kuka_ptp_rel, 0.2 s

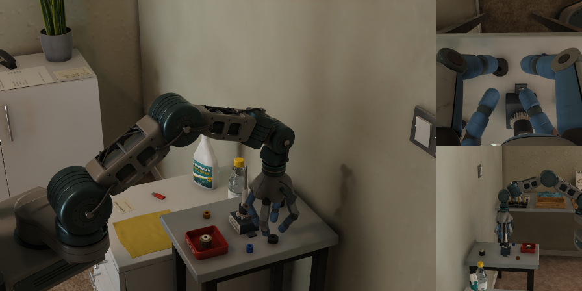R joints 91 -76 52 67 0 62 -128, 538 -291 71, -1 1 -100, -40 91 1, 45, tips 0 -32 158, 32 0 158, 0 32 157, -32 0 158. Torso joints 553. Base. Camera -509 -1151 1028, 62 63 -47, 71 -70 1

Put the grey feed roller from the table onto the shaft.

PTP_REL {A1 -9.95, A2 8.99, A3 4.22, A4 -7.94, A5 0.03, A6 3.72, A7 0.93}
